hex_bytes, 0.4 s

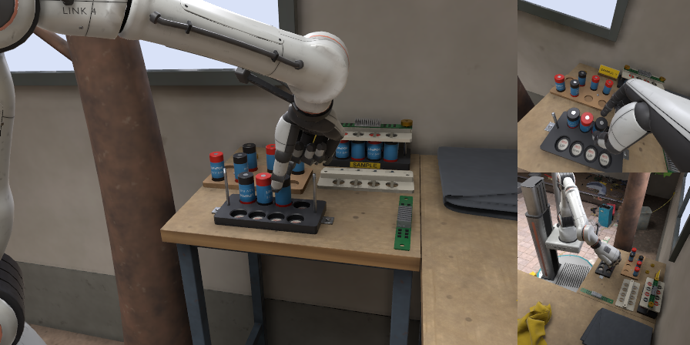R 23 361 820, -32 94 11, 36 1 93, 24, tips 21 34 176, 22 98 178, 9 61 96, -14 57 87, -31 57 77. Base. Camera 438, -3 39 92, 100 7 0

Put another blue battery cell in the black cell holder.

8708546D67D685C82DD518008008008008008008017F7829802801820803805808800800800
